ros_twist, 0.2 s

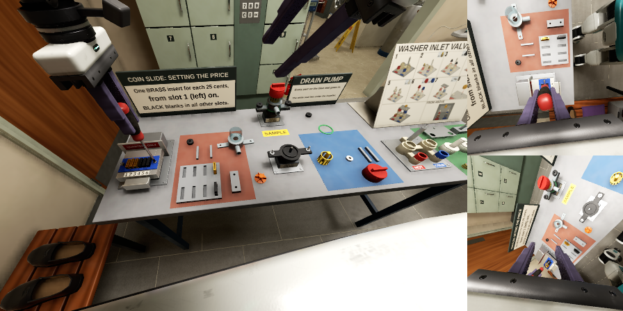R 429 -159 350, 50 32 -80, -81 -16 -57, 54. L 476 159 212, 0 0 -100, -100 5 0, 29. Base. Head -13 52. Camera 144 -17 452, 61 -14 -78, -22 -98 0

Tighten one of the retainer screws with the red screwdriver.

right_twist: {linear: {x: 0.000, y: 0.000, z: 0.000}, angular: {x: 0.00, y: 0.00, z: 0.00}}
right_gripper: {position: 0.054}
left_twist: {linear: {x: 0.001, y: -0.006, z: 0.000}, angular: {x: 0.01, y: 0.01, z: 2.21}}
left_gripper: {position: 0.000}
cmd_vel: {linear: {x: 0.000, y: 0.000}, angular: {z: 0.00}}
head: {pan: 0.00, tilt: 0.00}
